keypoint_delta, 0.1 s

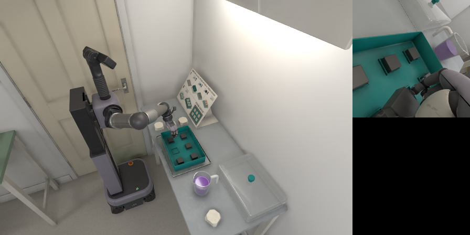R -47 998 916, -5 99 10, 57 11 -82, 21, tips 13 16 104, 13 62 105, 6 38 53, -8 36 46. Base. Camera 1099, -2 68 73, 100 3 0

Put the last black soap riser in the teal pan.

R504523439515502490490498510t501515497i502486497m500500500r500500500 B500500500
